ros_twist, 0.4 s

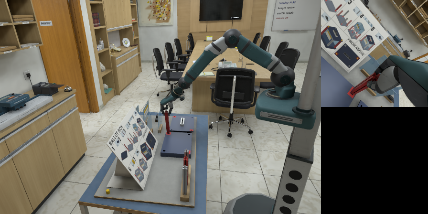R 656 232 199, 3 -6 -100, 91 43 0, 4, tips 16 34 124, 15 62 125, 6 45 63. Base. Camera -14 1274 807, 52 -75 -41, -83 -55 -4

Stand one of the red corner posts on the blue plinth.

twist: {linear: {x: 0.000, y: 0.001, z: -0.018}, angular: {x: 0.00, y: 0.00, z: 0.00}}
gripper: {position: 0.000}
thumb: {thumb_x: 0.000, thumb_y: 0.000, thumb_z: 0.000}
index: {index_x: 0.000, index_y: 0.000, index_z: 0.000}
middle: {middle_x: 0.000, middle_y: 0.000, middle_z: 0.000}
cmd_vel: {linear: {x: 0.000, y: 0.000}, angular: {z: 0.000}}
